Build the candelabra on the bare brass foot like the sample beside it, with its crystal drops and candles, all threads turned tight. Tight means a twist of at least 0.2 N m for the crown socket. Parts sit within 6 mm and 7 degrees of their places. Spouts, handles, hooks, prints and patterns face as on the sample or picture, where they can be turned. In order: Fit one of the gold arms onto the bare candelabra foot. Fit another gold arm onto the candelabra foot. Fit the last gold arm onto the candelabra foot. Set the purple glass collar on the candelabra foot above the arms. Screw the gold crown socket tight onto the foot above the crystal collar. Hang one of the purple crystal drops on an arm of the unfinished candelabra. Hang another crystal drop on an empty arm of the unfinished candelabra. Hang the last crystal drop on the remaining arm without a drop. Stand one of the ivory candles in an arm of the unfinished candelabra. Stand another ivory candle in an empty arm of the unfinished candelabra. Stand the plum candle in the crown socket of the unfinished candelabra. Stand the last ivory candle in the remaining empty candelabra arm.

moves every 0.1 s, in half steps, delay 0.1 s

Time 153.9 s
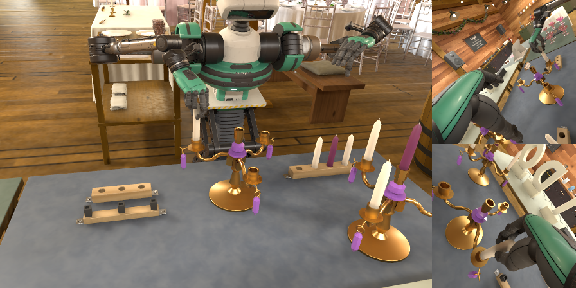C529 R491610492502600496570495429011t515532624i525556626m505559625r490543556l478542551e406582559 L610582533463586466563551559096t515512623i521394624m504394625r487393622l472396602e651590636

hold
hold
hold
R500502500502500501500 L497506496501500498500
L494524485507504492500
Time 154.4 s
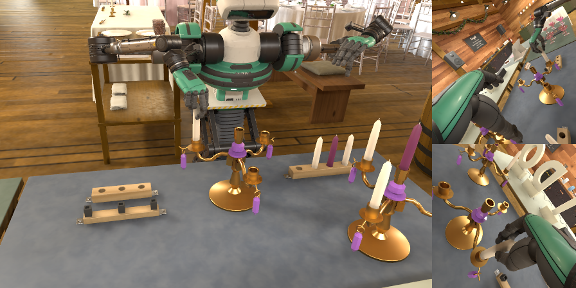C529 R491610492502600496570495428011t515532624i525556626m505559625r490543556l478542551e406582559 L610581533463586466563551559096t515512623i521394624m504394625r487393622l472396602e651590636

L487554470514510483500
L477586455522514473500
R500502500 L469610453526518466500
L465622455526524462500
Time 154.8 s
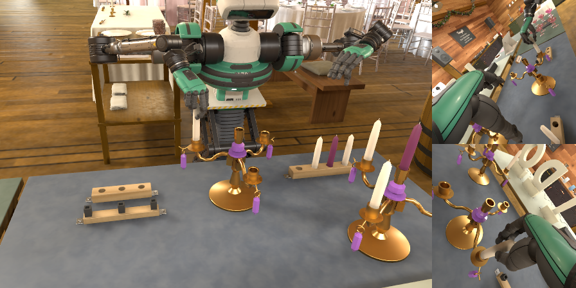C529 R491610492502600496570496428011t515532624i525556626m505559625r490543556l478542551e406582558 L608592528471593476572537559096t515512623i521394624m504394625r487393622l472396602e653586628

Rt504526490 L463622463523526463500
L465610476518524469500
L473584487513520477500
L483548493508512486500
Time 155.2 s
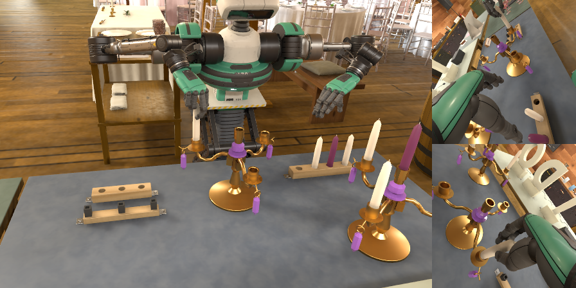C529 R491610492502600496570496428011t515532624i525556626m505559625r490543556l478542551e406582558 L601618521494600496587507548096t515512623i521394624m504394625r487393622l472396602e656582609

L492520498
hold
L500498500498500499500
hold
